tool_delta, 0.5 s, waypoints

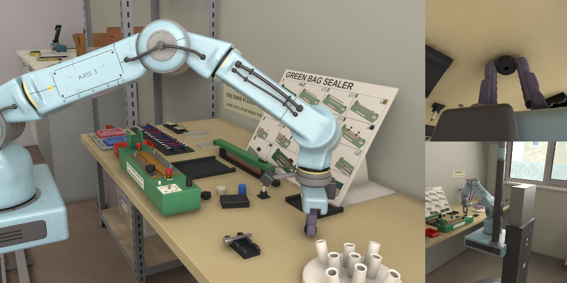R 199 398 782, 1 100 0, -15 1 -99, 25. Base. Camera 417, 0 28 96, 100 0 0

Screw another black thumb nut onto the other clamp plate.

R500502500500500500475
